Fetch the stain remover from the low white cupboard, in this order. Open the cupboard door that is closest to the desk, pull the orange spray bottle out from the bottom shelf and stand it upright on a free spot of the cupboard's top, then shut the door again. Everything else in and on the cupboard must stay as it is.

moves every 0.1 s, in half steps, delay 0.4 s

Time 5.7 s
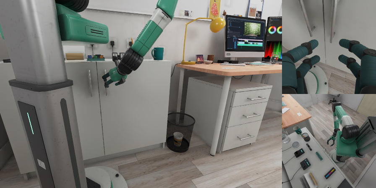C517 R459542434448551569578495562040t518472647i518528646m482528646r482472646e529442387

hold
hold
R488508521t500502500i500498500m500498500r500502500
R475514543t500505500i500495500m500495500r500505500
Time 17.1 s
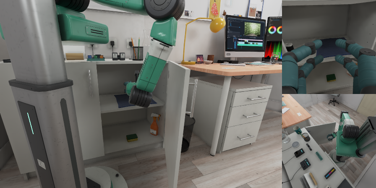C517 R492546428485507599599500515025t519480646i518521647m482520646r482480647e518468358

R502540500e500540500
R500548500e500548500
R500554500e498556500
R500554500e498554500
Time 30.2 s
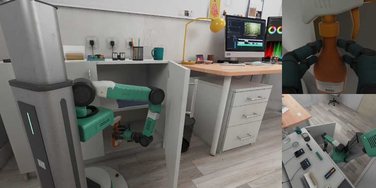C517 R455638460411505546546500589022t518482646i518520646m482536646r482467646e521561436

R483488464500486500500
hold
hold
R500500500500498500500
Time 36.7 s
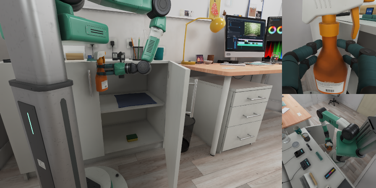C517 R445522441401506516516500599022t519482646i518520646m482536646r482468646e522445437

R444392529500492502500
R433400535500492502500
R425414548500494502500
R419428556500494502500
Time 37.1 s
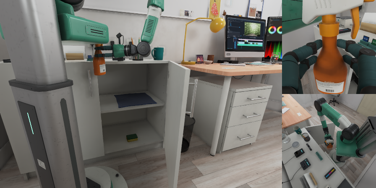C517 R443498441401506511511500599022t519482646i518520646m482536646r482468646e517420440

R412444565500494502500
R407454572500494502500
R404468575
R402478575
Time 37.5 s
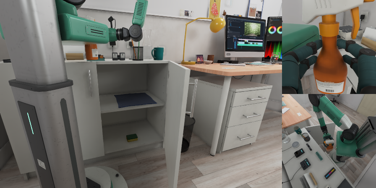C517 R430479448400506505505500600022t519482646i518520646m482536646r482468646e501400451

R403496569
R406516562
R427542544
R452560527
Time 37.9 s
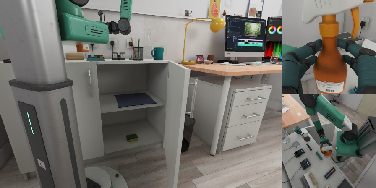C517 R412469461400505501501500600022t519482646i518520646m482536646r482468646e478390465

R478564512
R493552505
R500530500502502498500
R502512500
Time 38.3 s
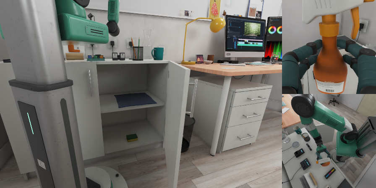C517 R394471473400505501501500600022t519482646i518520646m482536646r482468646e459393476

hold
hold
hold
R500502500
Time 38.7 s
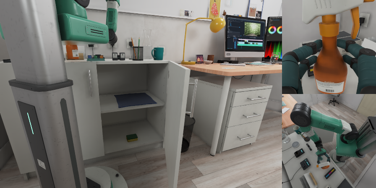C517 R391482474400505502502500600022t519482646i518520646m482536646r482468646e457403483

R500508500
R500512500
R500512500
R500510500
R500498500
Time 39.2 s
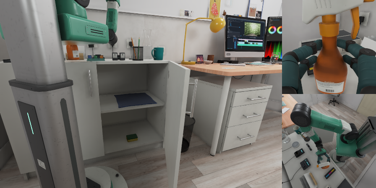C517 R392482474400506502502500600022t519482646i518520646m482536646r482468646e457404483

hold
hold
hold
hold
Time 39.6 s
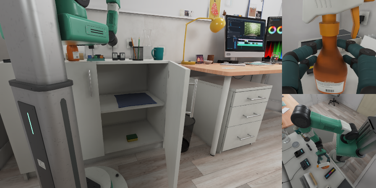C517 R392484475400505502502500600022t519483646i518521646m482536646r482467646e458406484

hold
R500500498t500514494i499477491m499477495r499523493
Rt500506498i500490497m500490499r500510498
Rt500499500i500501500m500501500r500499500
Rt500497500i500503500m500503500r500498500
Rt500496500i500504500m500504500r500496500
Rt500479500i500518500m500513500r500486501
Rt500479501i500520500m500515500r500483501
Rt500484500i500515500m500508500r500490500
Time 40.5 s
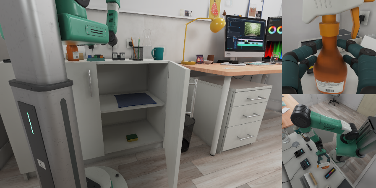C517 R392484474400506502502500600024t518482646i518522647m482537647r482466646e458406484

Rm500499500r500501500
Rm500493500r500507500
Rm500492500
hold
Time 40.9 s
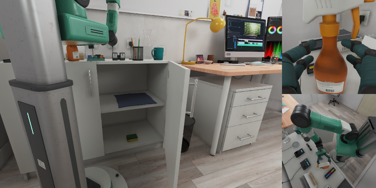C517 R392484474400506502502500600056t518464647i518536647m482548647r482455647e458406484

hold
hold
R526500499
R555502500
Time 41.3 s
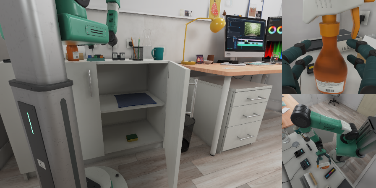C517 R392484474400506502502500600068t518458646i518542647m482545647r482457647e458406484

R591502496500504498500
R610502488497510496500
R626502477497516492500
R634502467496522489500
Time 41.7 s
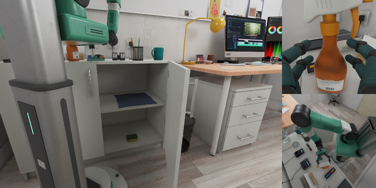C517 R394484474400506502502500600068t518458646i518542647m482543647r482458647e459406483

R638502463493522485500
R635504461493518485500
R637510461493514485500
R636514463493512485500
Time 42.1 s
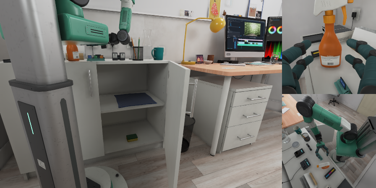C517 R416485472401509510510501599068t518458646i518542647m482543647r482458647e479404473

R635514461491510483500
R635514461491510483500
R635516459491512483500
R634516457491514483500
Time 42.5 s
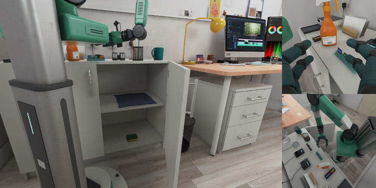C517 R443486464404519522523504597068t518458646i518542647m482543647r482458647e499399452

R634514453491514483500
R634512453493516483500
R633512451493516483500
R631510452493516483500
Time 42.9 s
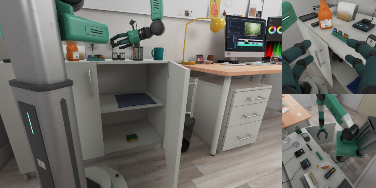C517 R469489456409531528531507595068t518458646i518542647m482543647r482458647e509397434

R631508450490516481500
R631506450490516481500
R631506448490516481500
R631506448490516481500
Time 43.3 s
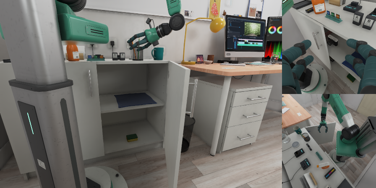C517 R495492447416542535542507591068t518458646i518542647m482543647r482458647e515398419

R631508448490516479500
R629510448490516479500
R628518446490518479500
R626528446490518479500
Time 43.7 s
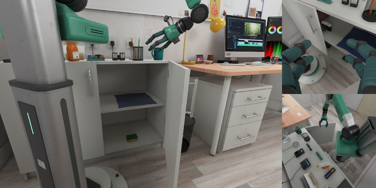C517 R521494436426554541552507585068t518458646i518542647m482543647r482458647e518401408

R622542445490518477500
R612556447492518477500
R594574446492520479500
R570588449493518483500
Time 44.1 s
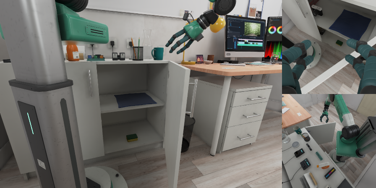C517 R547496425439566544563505578068t518458646i518542647m482543647r482458647e523409399

R539596458494516489500
R514594467497514492500
R494580477497510496500
R485560484498506498500
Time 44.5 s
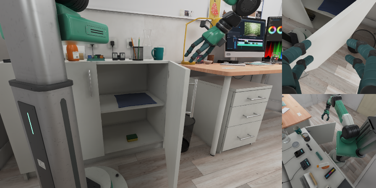C517 R567508414454576546572501569068t518458646i518542647m482543647r482458647e527426391

R489534494500504500500
R495516497500502500500
R500502498
hold
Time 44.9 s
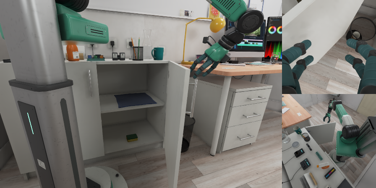C517 R570525408461579548578500563068t518458646i518542647m482543647r482458647e529438386

hold
R486500503
R470500503
R452498505502502502500
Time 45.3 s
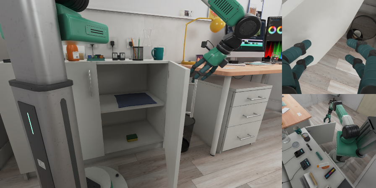C517 R569528407462579548578500562068t518458646i518542647m482543647r482458647e529439385

R442498503
R427500503505504503500
R412500506505504505500t500497501
R400500508507506507500t500496501
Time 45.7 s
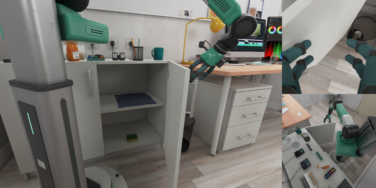C517 R565528408462579548578500562068t518458646i518542647m482543647r482458647e528436385

R391500514507506507500
R384502523510508508500
R381500530510508508500
R381500538510508508500
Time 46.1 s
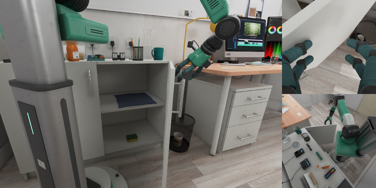C517 R551528409462577552580499560067t518460647i518542647m482543647r482458647e526424384

R382500546510508508500
R386500555510506508500
R391500561511508506500
R397500568511508506500
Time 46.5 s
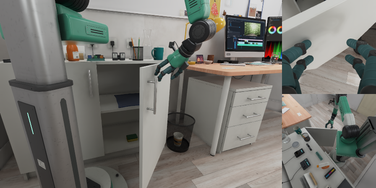C517 R529528414461571559583499555068t518458647i518542647m482543647r482458647e523415382

R400502573511508506500
R405502580509506506500t500500499
R412500585509508506500
R422500585509508506500
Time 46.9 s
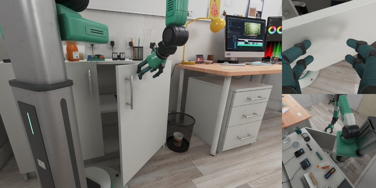C517 R507528425462565566586499551069t518458647i518542647m482543647r482458647e523412384

R432500582511508506500
R444502573509506504500t500500501
R455502565507506503500
R465500555507504503500
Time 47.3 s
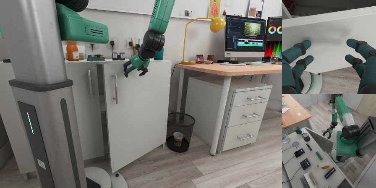C517 R489528441463559571589500546068t518458646i518542647m482543647r482458647e525415394

R472500548507504503500
R479500538
R482500534504504501500
R487500527
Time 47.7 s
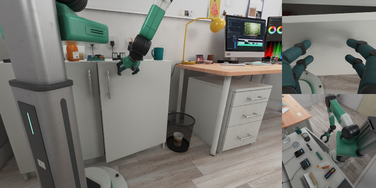C517 R478528455464555576590500543068t518458647i518542647m482543647r482458647e526422409

R488500525504502501500
R491500520
R493500518502502502500
hold
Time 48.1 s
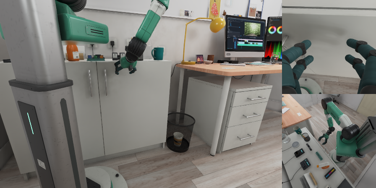C517 R474528463465552578591500541068t518458647i518542647m482543647r482458647e525426420

R499500504
hold
hold
R510500476
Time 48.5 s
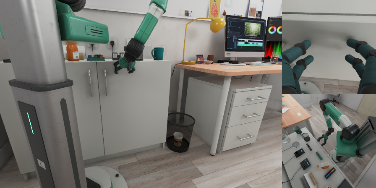C517 R472528467466550579592500540068t518458647i518542647m482543647r482458647e524428425

R520500452
R531500427
R533500423
R529500428
R524500441
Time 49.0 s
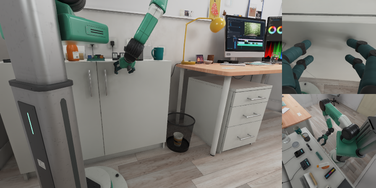C517 R473528466466550579592500540068t518458647i518542647m482543647r482458647e525428424

R514500465
hold
hold
hold
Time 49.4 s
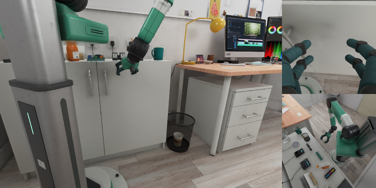C517 R479528452466550580592500539068t518458647i518542647m482543647r482458647e528426403

hold
hold
hold
hold
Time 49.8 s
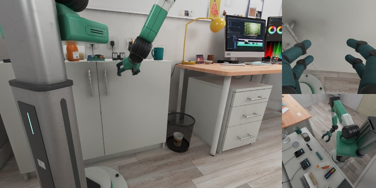C517 R480528447466550580592500540068t518458647i518542647m482543647r482458647e528426397

hold
hold
hold
hold
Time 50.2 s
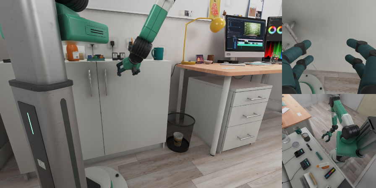C517 R480528447466550580592500540068t518458647i518542647m482543647r482458647e528426397

hold
hold
hold
hold
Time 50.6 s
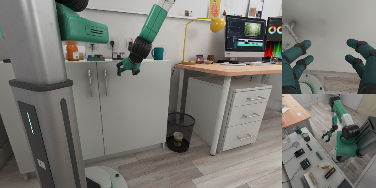C517 R480528447466550580592500540068t518458647i518542647m482543647r482458647e528426397

done
